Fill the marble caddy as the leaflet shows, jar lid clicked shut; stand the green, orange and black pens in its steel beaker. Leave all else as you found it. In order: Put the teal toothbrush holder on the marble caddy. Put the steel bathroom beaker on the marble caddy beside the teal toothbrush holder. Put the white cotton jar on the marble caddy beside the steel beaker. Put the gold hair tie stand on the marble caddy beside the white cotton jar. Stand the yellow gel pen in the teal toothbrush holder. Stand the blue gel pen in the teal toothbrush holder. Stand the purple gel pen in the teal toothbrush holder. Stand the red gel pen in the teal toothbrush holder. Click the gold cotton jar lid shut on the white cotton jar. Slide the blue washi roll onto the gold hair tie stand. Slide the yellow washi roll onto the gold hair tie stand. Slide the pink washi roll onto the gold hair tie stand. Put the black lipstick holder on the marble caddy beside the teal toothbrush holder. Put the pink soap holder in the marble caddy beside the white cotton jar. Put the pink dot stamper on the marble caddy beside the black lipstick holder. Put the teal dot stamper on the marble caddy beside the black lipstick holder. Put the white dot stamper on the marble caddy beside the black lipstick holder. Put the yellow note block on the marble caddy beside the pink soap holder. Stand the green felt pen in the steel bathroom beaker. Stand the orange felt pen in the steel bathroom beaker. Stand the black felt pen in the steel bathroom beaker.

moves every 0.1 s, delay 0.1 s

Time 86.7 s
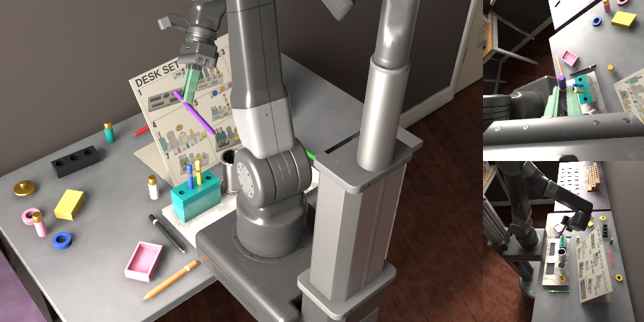C543 R469709524472572436450546573010e501603496

R517522492503490523500
R513525494503491523500
R510526495503492521500
R507526496503492518500
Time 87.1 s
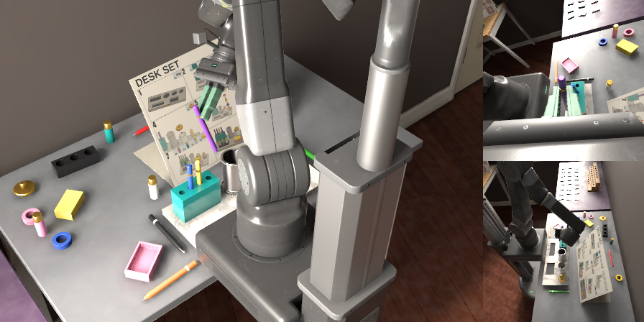C543 R476719521457562434428521566010e502607508

R504524497502493514500
R502522498502495512500
R501517498502497509500
R501511499501498505500
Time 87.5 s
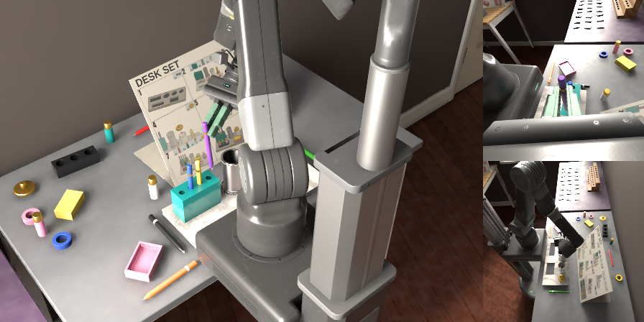C543 R478730520451554432420503560010e502613522

R500506499
hold
hold
hold
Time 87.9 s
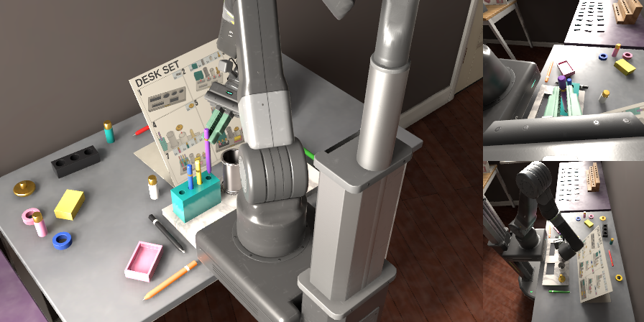C543 R478732520450553431419500559010e501615524

hold
hold
R499499498
hold
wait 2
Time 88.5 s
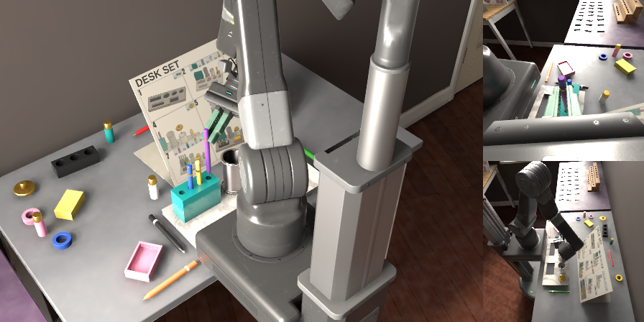C543 R477732520450553431419500559010e501615524

R499506499
R499513498
R499519498
R499522499
R500523499
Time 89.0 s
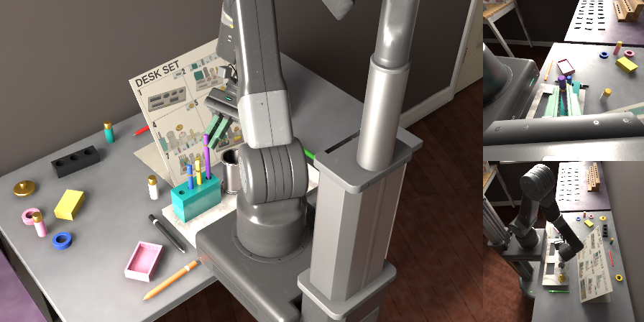C543 R477738520450553431419500559010e499620531

R500523500
R500521500
R500518499
R500514499
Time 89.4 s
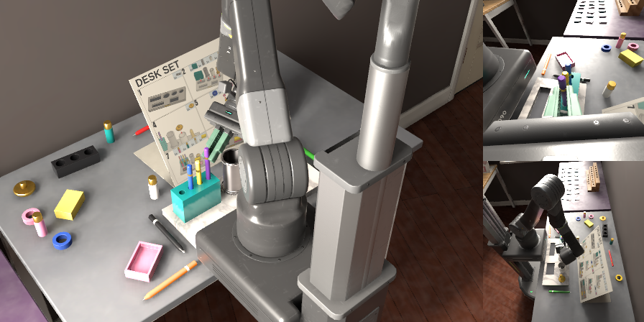C543 R477748520450553431419500559010e498627539

R500509499
hold
hold
R500500498
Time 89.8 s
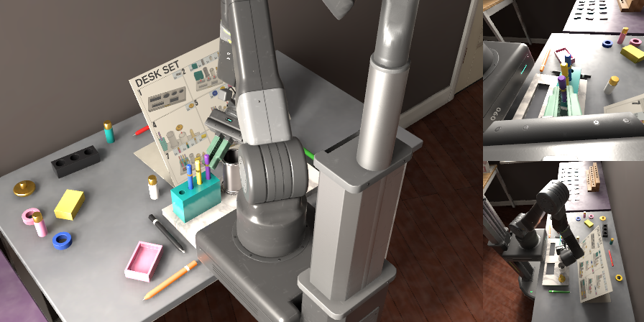C543 R477751520450553431419500559010e497629541

hold
R500500499500500500510
hold
hold
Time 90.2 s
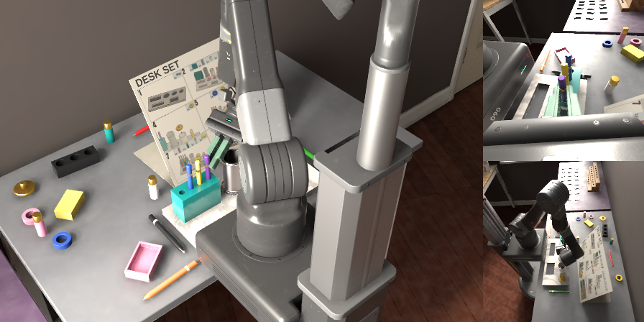C543 R477752520450553431419500559016e497629542

hold
R501499500
R504495503
R506491508
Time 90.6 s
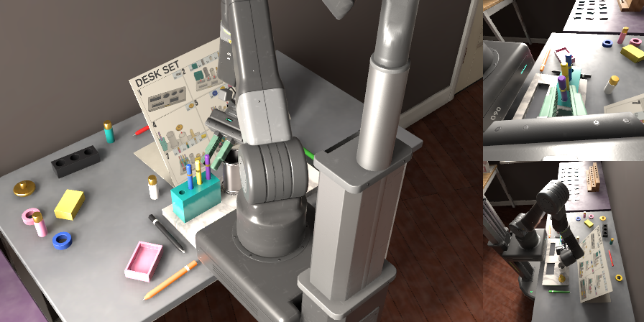C543 R478751521450553431419500559020e498628541

R504486515
R500481521501500500500
R491475527503501499500
R481469532504502498500
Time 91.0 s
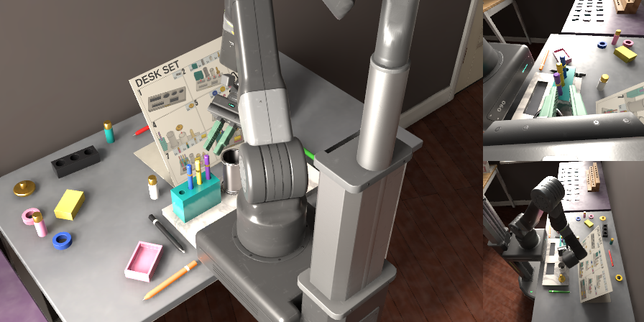C543 R477743530450555433420500559020e500623536

R475464536505502498500
R474462538506501498500
R474461539506502498500
R473462540505502498508
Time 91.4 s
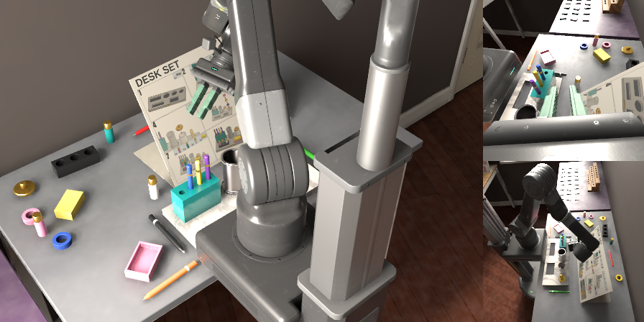C543 R466727547451562439421498561020e497616525

R473463541505502498500
R472465542506503498500
R471469543507503497500
R470475545507503496500
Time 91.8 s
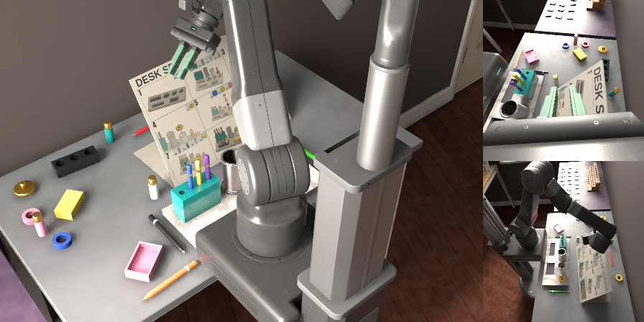C543 R454711566452569446423496564020e494615523

R469487548507503495500
R469501550507504494500
R473521545507504493500
R479539539507503492500
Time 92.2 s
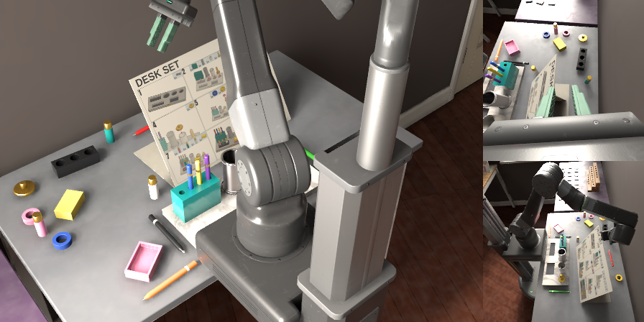C543 R441712587457579456426496567028e486623531

R487551531507502491500
R493557524506503492500
R497561518506503492500
R500562515507503492500
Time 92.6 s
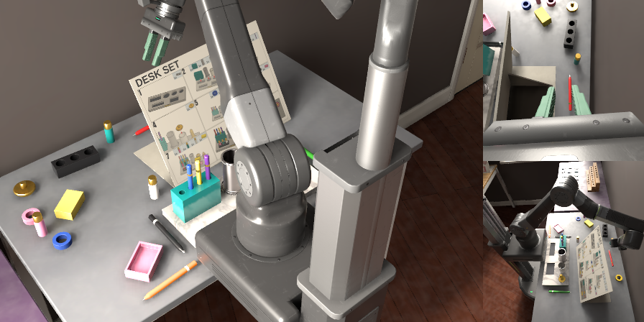C543 R437735599466587464428500569028e478636542

R503562512507503493500
R505559509506503494500
R505550507505503495500
R504539504505502497500
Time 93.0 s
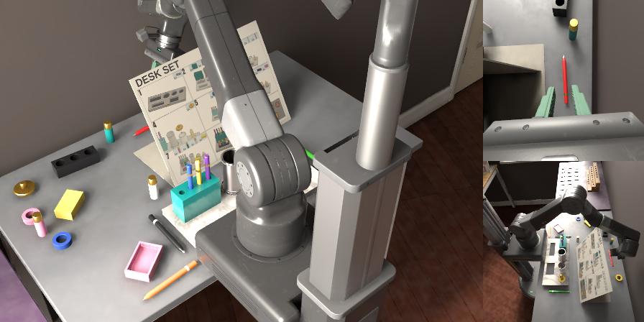C543 R438757604472592472430501572028e473645548

R504527502504502498500
R503518501503501498500
R501508501
hold
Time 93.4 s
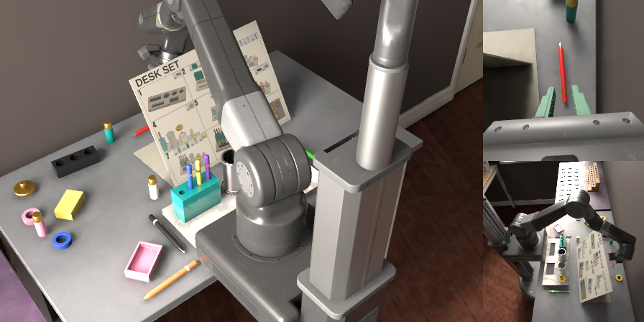C543 R439768605475594477432500573028e471651551

hold
hold
R501507498
R501516498
R501524499
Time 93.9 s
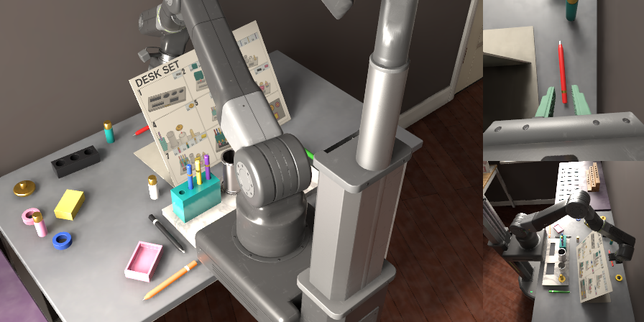C543 R439772605475594477432500573028e470653552

R500526499500501500500
R500522498
R500514499500500500472
R501508499
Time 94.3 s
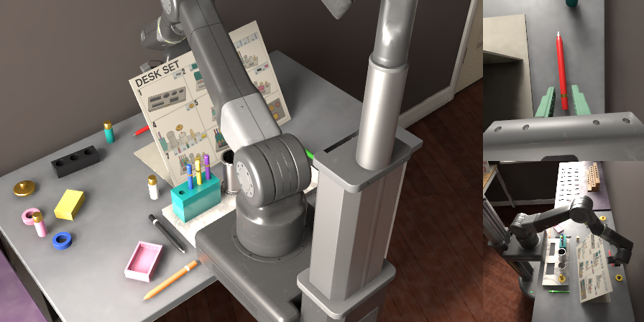C543 R439781605475594477432500574028e469659555

R501504499
hold
hold
hold
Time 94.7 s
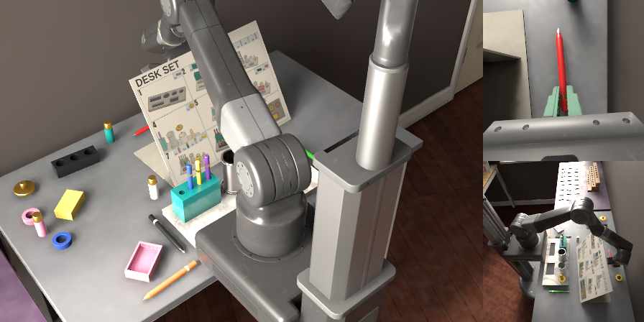C543 R439783605475594477432500574010e469660555

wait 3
R500492499
R499483498500500499500
R495472492500500497500
R490463485500501494500
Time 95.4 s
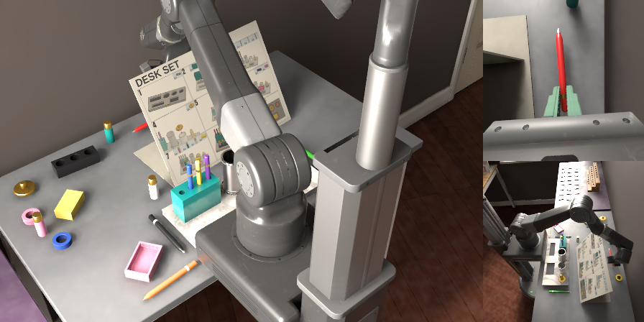C543 R438776604476594476432501574010e469655552

R486453479499501491500
R484448475499501490500
R483446474500501490500
R484445474501502490500
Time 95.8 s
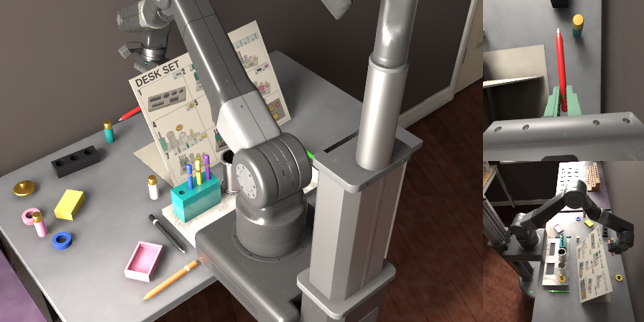C543 R432755594489597477435511575010e465640539

R485445473502502489500
R486446472503502489500
R487447470505503489500
R488448468506504488500
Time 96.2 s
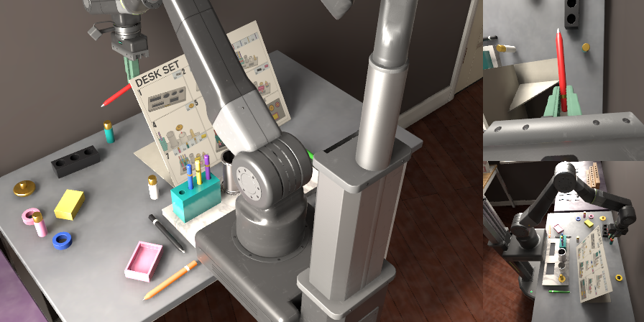C543 R425731582504598482440517578010e463627523

R491450464507504486500
R495455460509505485500
R504466453510506483500
R514479447510506480500
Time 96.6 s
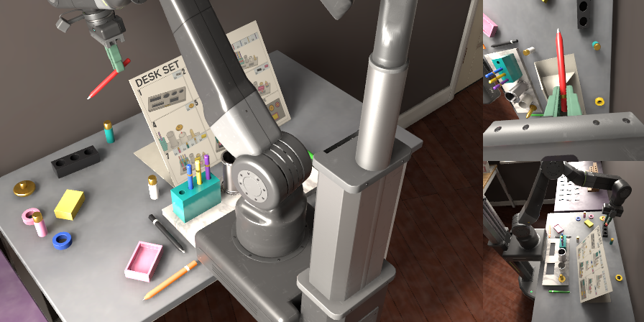C543 R423712565526596494451518585010e464617505

R524495446511506478500
R531509447511507477500
R535518449511507477500
R536521451511506477500
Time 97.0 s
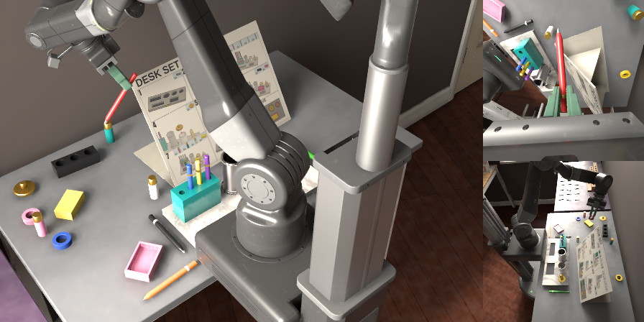C543 R435714542556583506466517592010e462614492

R537523453511506478500
R537524454511506478500
R536523455511506478500
R534522457511506480500
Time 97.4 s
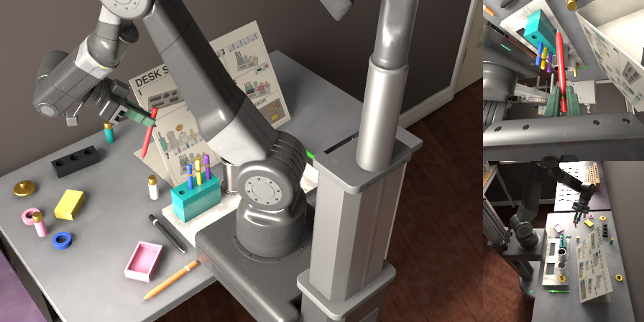C543 R450724522581558513478509597010e452619485

R529519464510505483500
R524515472508503487500
R517511480505503491500
R512507486503502494500
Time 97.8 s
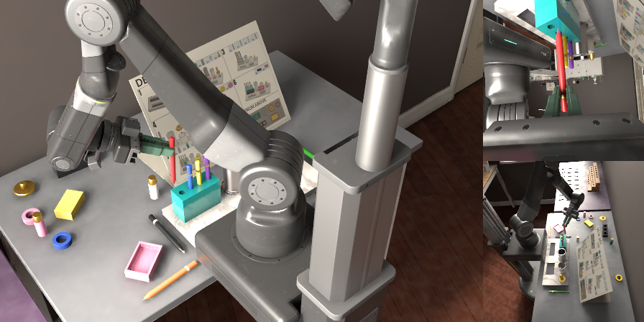C543 R460731509591538515484500599010e441626479

R506503493501501497500
R503501498
R502500500500501500500
hold
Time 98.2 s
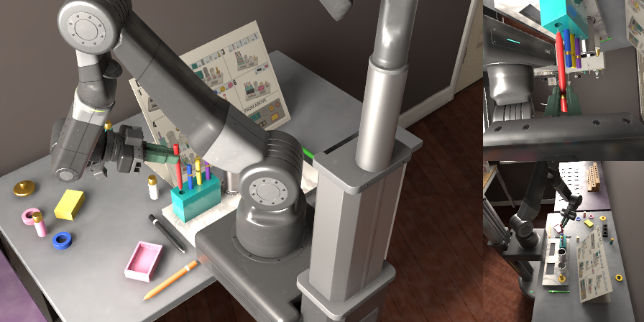C543 R462732507593535514485500599010e439628478

R501501500
R502506501
R502512501
R502517501500500499500
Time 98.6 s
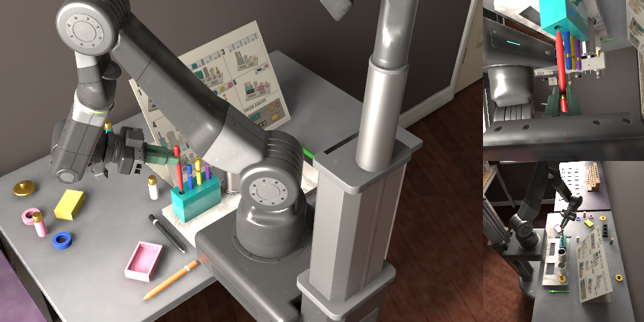C543 R462735507593534514485500599010e437630479

R501521501
R501524500
R501523500
R501521500
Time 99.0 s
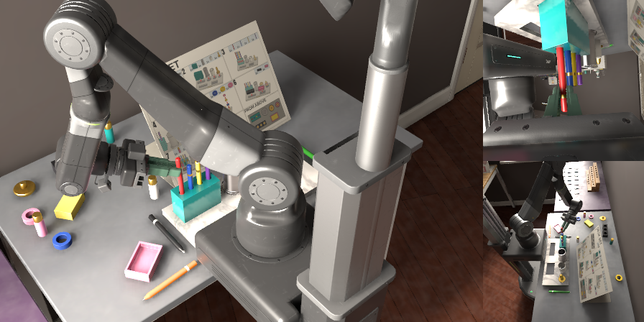C543 R462745507593533514485500599010e430638480

R501518500
R502513500
R502509500
hold
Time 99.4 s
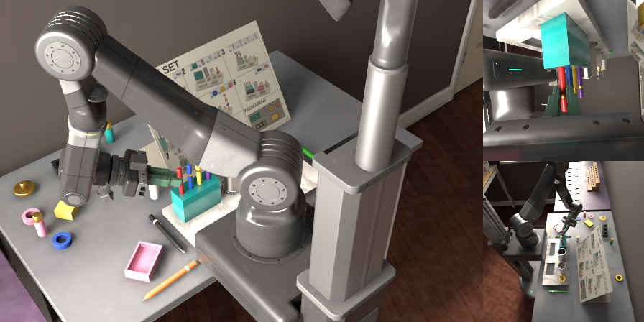C543 R462751507593534514485500599010e426643481

R501501500
hold
hold
hold
hold
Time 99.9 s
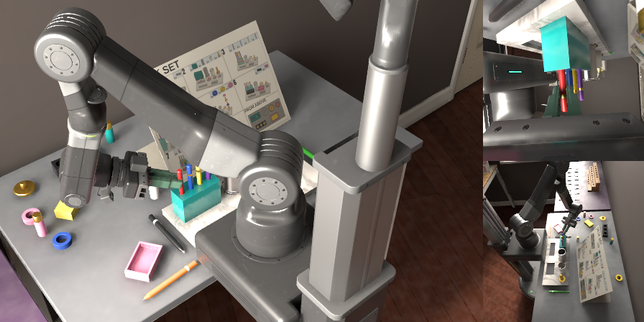C543 R462751508593534514485500599010e426643481

R502499500
hold
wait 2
R502500500500500500510
hold
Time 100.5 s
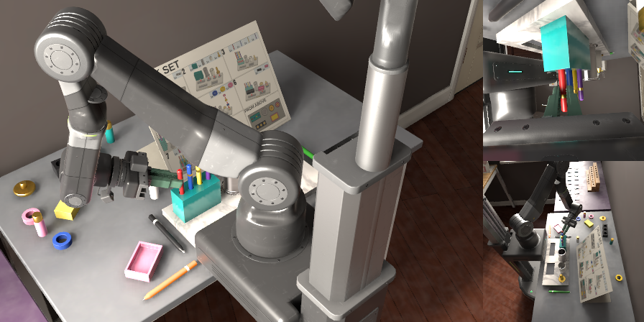C543 R462751508593534514485500599010e426643481

hold
hold
hold
hold
R498498500
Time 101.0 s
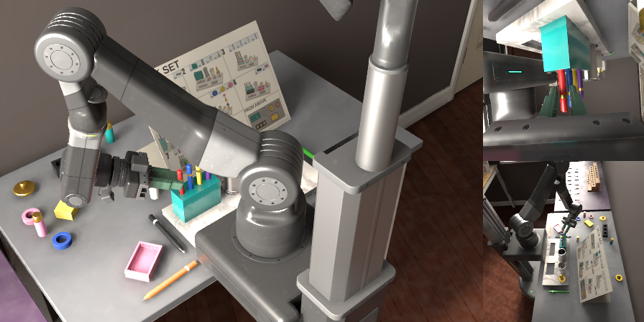C543 R462751508593534514485500599020e426643481

R492496499
R484492497500500501500
R475489495500500503500
R469489498500502506500
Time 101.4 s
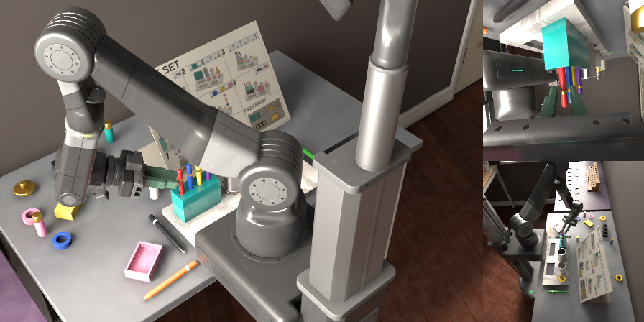C543 R457749507593535514485500599020e427641479

R464492505500503509500
R458498511499504513500
R450503515499505517500
R444507517499505520513
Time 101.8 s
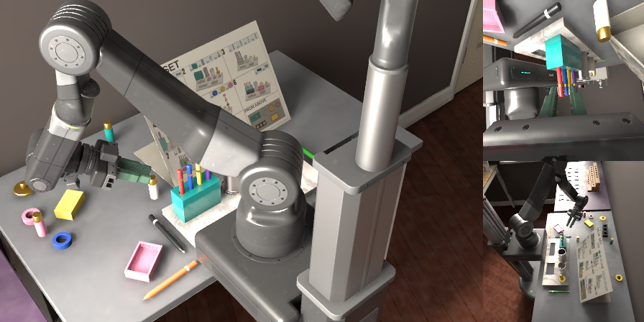C543 R439747509586549509490499600020e430638482

R442508517499505522500
R441509517500506524500
R440509518500506526500
R439509518500506526500
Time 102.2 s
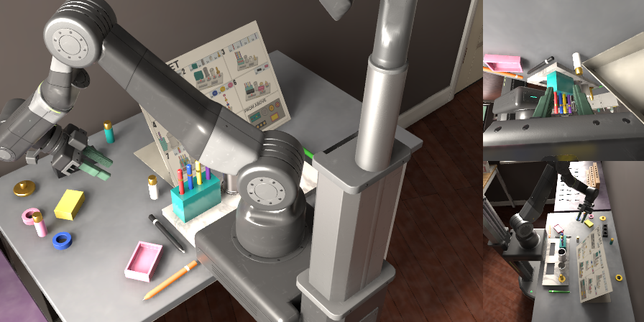C543 R413751517566575502500497600033e430639487

R438509517500506526500
R438510518501505526500
R439510518502505525500
R441511518501505523500
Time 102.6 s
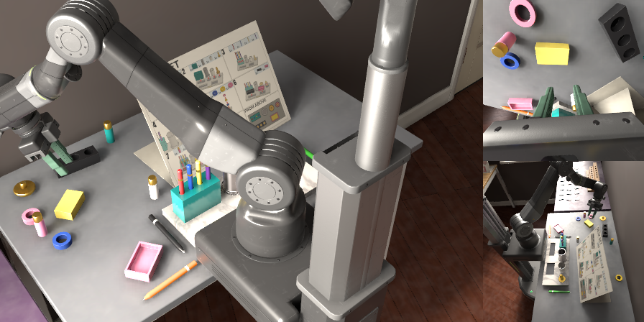C543 R386755525534594499509498600033e429642492

R443513517501504521500
R450515515502503517500
R461516512501502513500
R475516508501502509500
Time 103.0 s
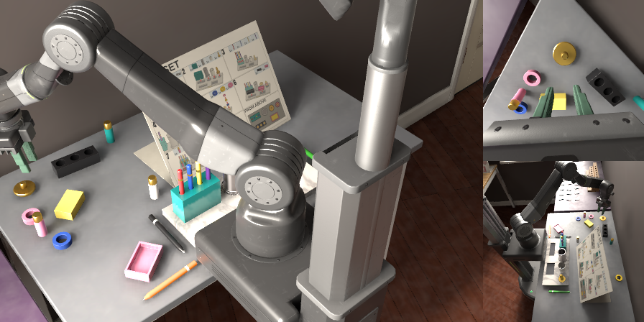C543 R362760532507600500515499599033e424650495

R487514504501501506500
R495509500
hold
hold
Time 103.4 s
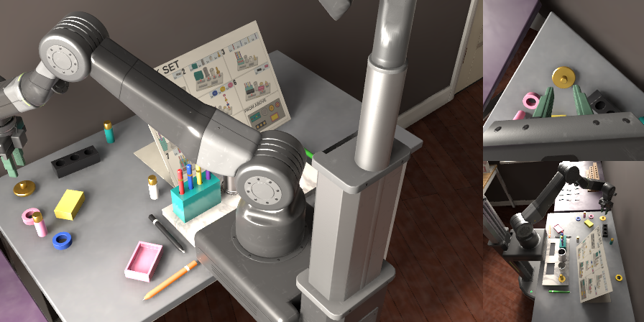C543 R356766534500600500516500599033e422654496

R502500500
hold
hold
R501507500
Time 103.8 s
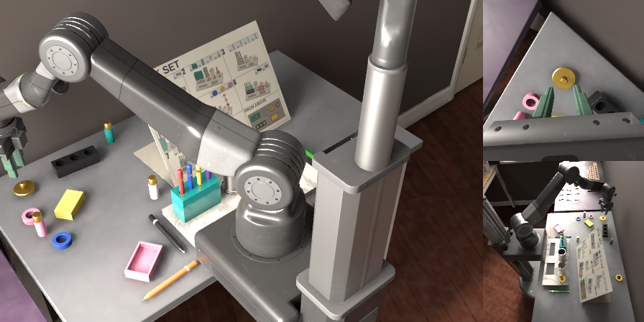C543 R356766534500600500516500599033e422654496

R502515501
R502522501
R502525501500500501500
R502522500
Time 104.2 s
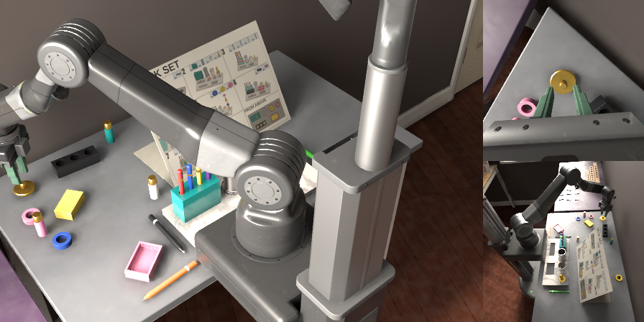C543 R357775534500600500516500599033e420659497

R502514500500500501467
R501507500
R501503500
hold
